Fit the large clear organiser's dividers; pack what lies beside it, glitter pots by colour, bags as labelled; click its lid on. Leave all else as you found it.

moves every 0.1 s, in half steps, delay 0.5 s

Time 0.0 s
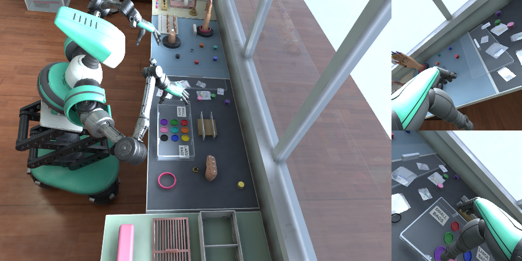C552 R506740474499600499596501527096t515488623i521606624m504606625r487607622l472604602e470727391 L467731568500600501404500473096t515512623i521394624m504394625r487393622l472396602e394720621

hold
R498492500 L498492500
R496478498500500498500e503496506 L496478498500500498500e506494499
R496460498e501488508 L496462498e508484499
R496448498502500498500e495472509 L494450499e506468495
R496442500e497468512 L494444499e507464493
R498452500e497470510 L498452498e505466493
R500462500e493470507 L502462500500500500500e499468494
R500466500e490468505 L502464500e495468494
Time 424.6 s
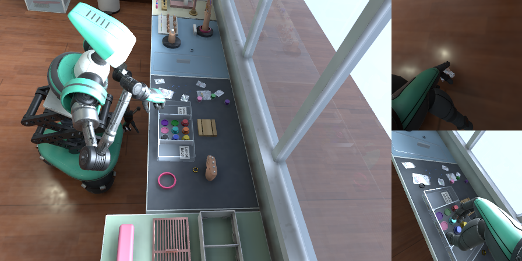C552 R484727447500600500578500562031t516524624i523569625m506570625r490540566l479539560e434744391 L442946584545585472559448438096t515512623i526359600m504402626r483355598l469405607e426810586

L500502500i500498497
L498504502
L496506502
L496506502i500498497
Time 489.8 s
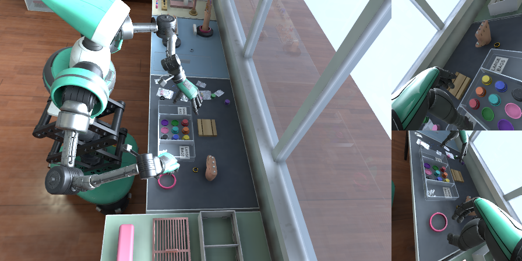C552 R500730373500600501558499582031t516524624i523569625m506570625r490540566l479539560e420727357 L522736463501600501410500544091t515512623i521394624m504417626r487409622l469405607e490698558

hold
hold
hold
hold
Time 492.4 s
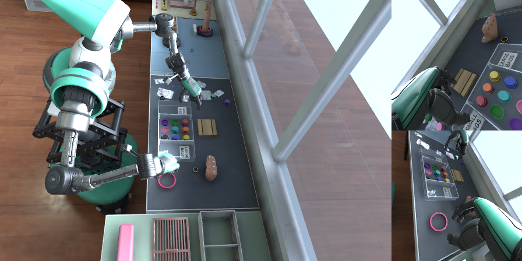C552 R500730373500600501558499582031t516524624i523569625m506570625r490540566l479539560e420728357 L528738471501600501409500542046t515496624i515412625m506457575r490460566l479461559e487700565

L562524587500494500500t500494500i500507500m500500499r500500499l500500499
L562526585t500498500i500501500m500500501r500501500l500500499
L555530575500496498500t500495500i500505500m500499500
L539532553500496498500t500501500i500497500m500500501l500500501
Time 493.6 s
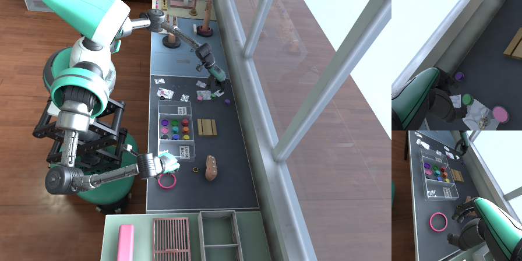C552 R500730373500600501558499582031t516524624i523569625m506570625r490540566l479539560e420728357 L561753516501600501406501535029t515484624i515423625m506456574r490460566l478461560e475705582

L504540502
L500534500
L500518500
hold
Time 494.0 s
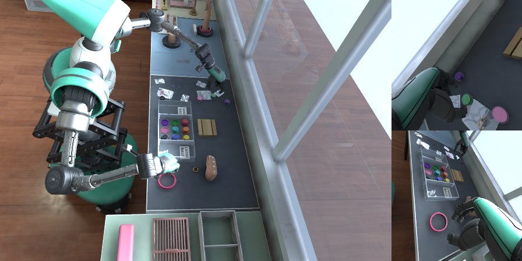C552 R500730373500600501558499582031t516524624i523569625m506570625r490540566l479539560e420728357 L561754516501600501406501535029t515484624i515423625m506456574r490460566l478461560e475705582

hold
L498478498
L498458500
L498454500
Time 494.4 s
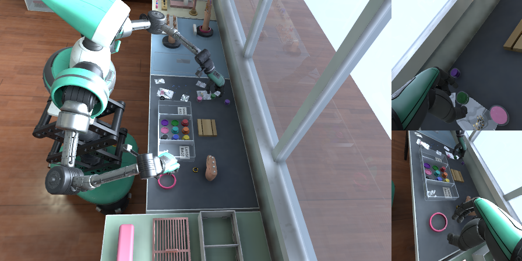C552 R500730373500600501558499582031t516524624i523569625m506570625r490540566l479539560e420728357 L562762517501600501406501534029t515484624i515423625m506456574r490460566l478461560e475708581

L498466500
L498480500
hold
hold
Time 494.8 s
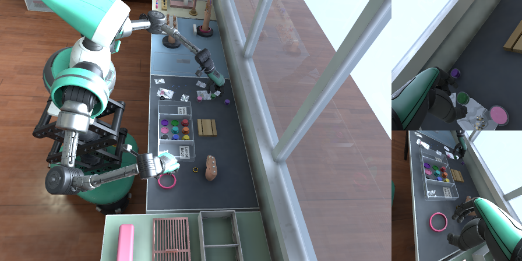C552 R500730373500600501558499582031t516524624i523569625m506570625r490540566l479539560e420728357 L562759516501600501406501534029t515484624i515423625m506456574r490460566l478461560e475708581

hold
L500518500
L502536500
L502544500e502510496
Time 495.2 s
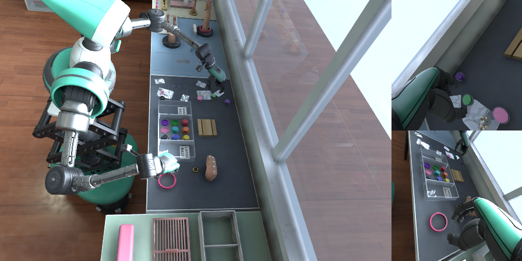C552 R500730373500600501558499582031t516524624i523569625m506570625r490540566l479539560e420728357 L562753516501600501406501534029t515484624i515423625m506456574r490460566l478461560e475705582

L502536500
L500520500
hold
hold
hold
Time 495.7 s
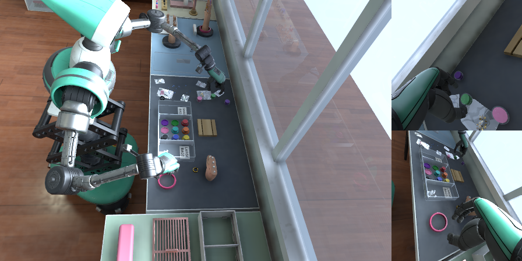C552 R500730373500600501558499582031t516524624i523569625m506570625r490540566l479539560e420728357 L562757516501600501406501534029t515484624i515423625m506456574r490460566l478461560e475707581

L498478500
L498458500
L498454500500502500500
L498466500
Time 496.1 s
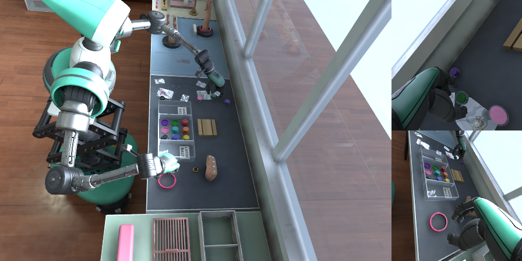C552 R500730373500600501558499582031t516524624i523569625m506570625r490540566l479539560e420728357 L562762516501600501406501534029t515484624i515423625m506456574r490460566l478461560e475708581

L500482500
L500494502
hold
hold
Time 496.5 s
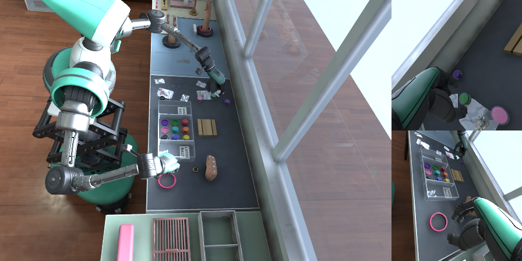C552 R500730373500600501558499582031t516524624i523569625m506570625r490540566l479539560e420728357 L562757516501600501406501534029t515484624i515423625m506456574r490460566l478461560e475706582

L500516500
L502534500
L502544500
L500538498
L498522498
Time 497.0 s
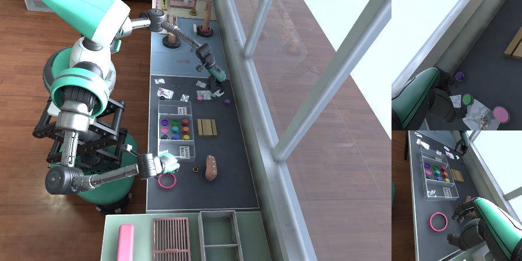C552 R500730373500600501558499582031t516524624i523569625m506570625r490540566l479539560e420728357 L562753517501600501406501535029t515484624i515423625m506456574r490460566l478461560e475705582

L500506500
hold
hold
L500478500e502484502
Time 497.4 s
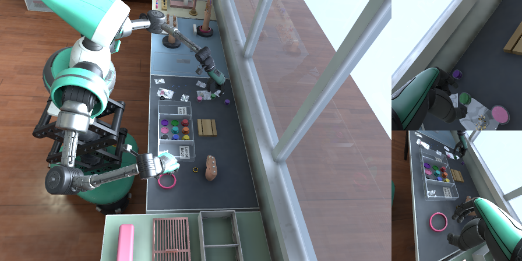C552 R500730373500600501558499582031t516524624i523569625m506570625r490540566l479539560e420728357 L562759517501600501406501535029t515484624i515423625m506456574r490460566l478461560e475707581

L498458500
L498454500
L496466500
L498482502
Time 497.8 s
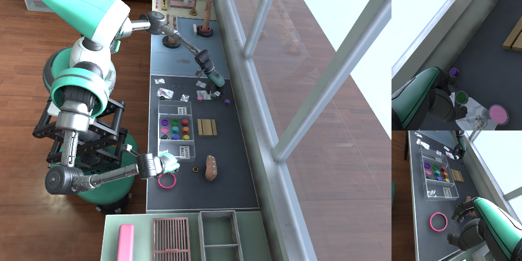C552 R500730373500600501558499582031t516524624i523569625m506570625r490540566l479539560e420728357 L562762517501600501406501535029t515484624i515423625m506456574r490460566l478461560e475709581

L500492502
hold
hold
L500518500
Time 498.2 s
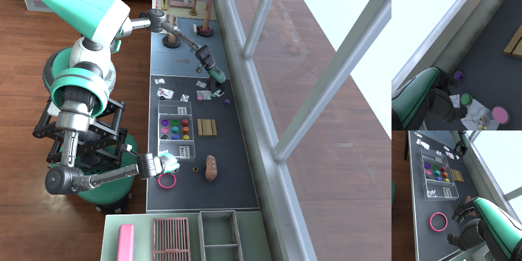C552 R500730373500600501558499582031t516524624i523569625m506570625r490540566l479539560e420728357 L562755516501600501406501535029t515484624i515423625m506456574r490460566l478461560e475705582

L502536498
L502544498
L500538500
L498522500
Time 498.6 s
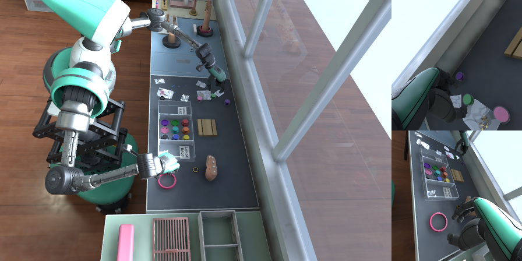C552 R500730373500600501558499582031t516524624i523569625m506570625r490540566l479539560e420728357 L562753517501600501406501535029t515484624i515423625m506456574r490460566l478461560e475705582

hold
hold
hold
L500478500
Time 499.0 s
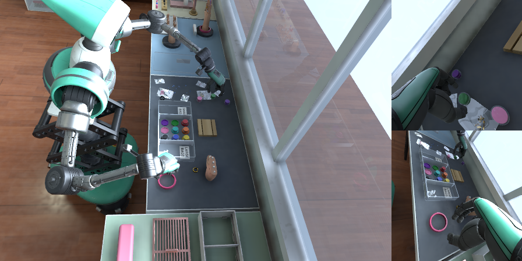C552 R500730373500600501558499582031t516524624i523569625m506570625r490540566l479539560e420728357 L562760516501600501406501535029t515484624i515423625m506456574r490460566l478461560e475707581

L500458500
L498454500
L498466500
L500480502500498500500
hold
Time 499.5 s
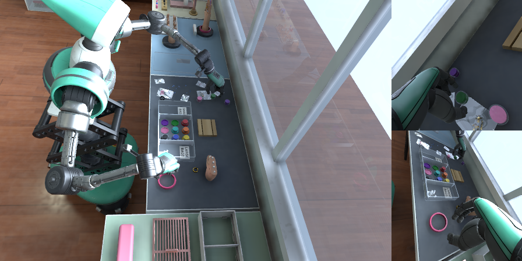C552 R500730373500600501558499582031t516524624i523569625m506570625r490540566l479539560e420728357 L562762516501600501406501535029t515484624i515423625m506456574r490460566l478461560e475708581

hold
hold
L500518498
L500536498e502506498
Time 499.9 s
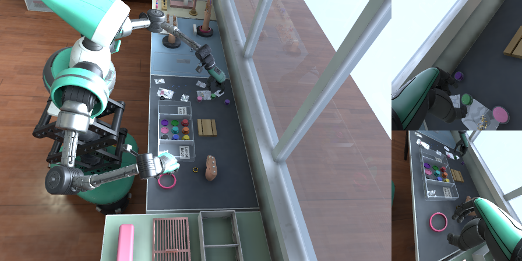C552 R500730373500600501558499582031t516524624i523569625m506570625r490540566l479539560e420728357 L562754516501600501406501535029t515484624i515423625m506456574r490460566l478461560e475705582

L500542500
L502534500
L500522500
hold
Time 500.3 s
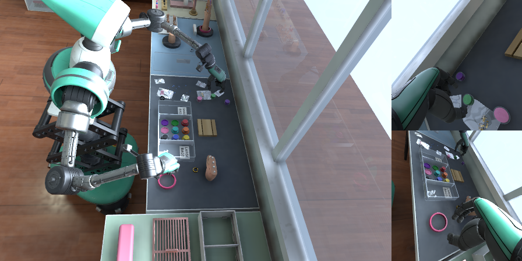C552 R500730373500600501558499582031t516524624i523569625m506570625r490540566l479539560e420728357 L562753517501600501406501534029t515484624i515423625m506456574r490460566l478461560e475705582

hold
hold
L498478500
L498458500
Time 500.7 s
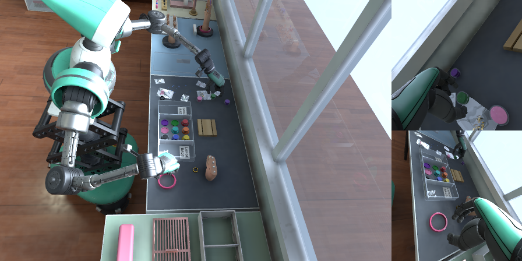C552 R500730373500600501558499582031t516524624i523569625m506570625r490540566l479539560e420728357 L562762516501600501406501534029t515484624i515423625m506456574r490460566l478461560e476707581

L500454500
L498466500
L498482500
hold
hold
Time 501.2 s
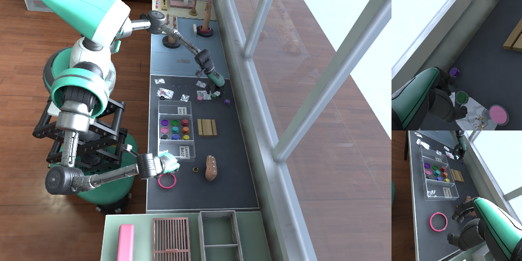C552 R500730373500600501558499582031t516524624i523569625m506570625r490540566l479539560e420728357 L562759517501600501406501534029t515484624i515423625m506456574r490460566l478461560e475706582

L502516500
L502534500
L500542500
L500538500
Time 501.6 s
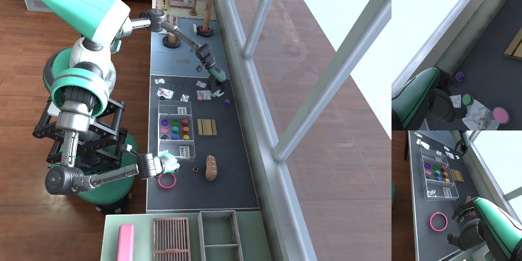C552 R500730373500600501558499582031t516524624i523569625m506570625r490540566l479539560e420728357 L562753516501600501406501534029t515484624i515423625m506456574r490460566l478461560e475705582

L500522500
hold
hold
L500500500t500497500i500503500
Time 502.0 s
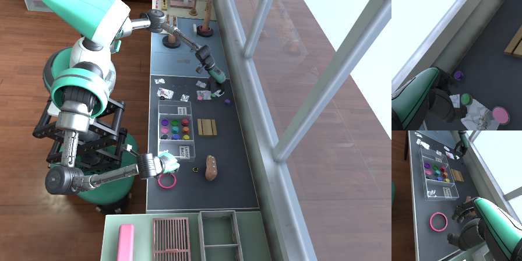C552 R500730373500600501558499582031t516524624i523569625m506570625r490540566l479539560e420728357 L562757517501600501406501534029t515484624i515423625m506456574r490460566l478461560e476706581

L500502500t500495500i500505500
Lt500495500
Lt500495500i500505500
Lt500496500i500505500
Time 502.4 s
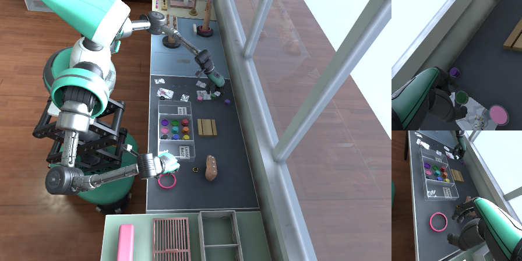C552 R500730373500600501558499582031t516524624i523569625m506570625r490540566l479539560e420728357 L562762517501600501406501534029t515484624i515423625m506456574r490460566l478461560e475709581

Lt500496500i500505500
Lt500496500i500505500
Lt500496500i500505500
Lt500496500i500505500
L498496498t500497499i500503499
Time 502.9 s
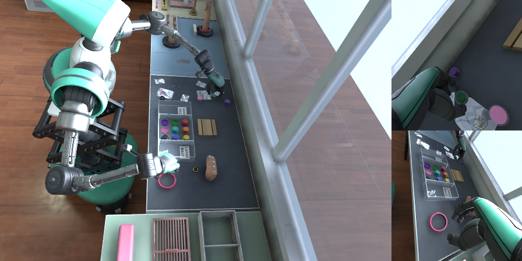C552 R500730373500600501558499582031t516524624i523569625m506570625r490540566l479539560e420728357 L562762517501600501406501534022t515479624i515427625m506457574r490460566l478461560e475709581

L495482494t501493498i501507498m500500498r500499498l501500498e500486502
L489466487t501489497i502511497m500500497r500500497
L467460465500502500500l501499497
L442462441t500489497i501511497m500500497r500500497l501500497
